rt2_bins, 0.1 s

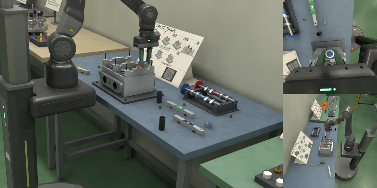R 389 -187 198, 0 0 -100, -100 2 0, 29. Base. Camera -647 -1530 695, 57 74 -36, 81 -59 5

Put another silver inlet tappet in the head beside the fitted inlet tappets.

0 125 146 128 128 128 128 211 128 128 128
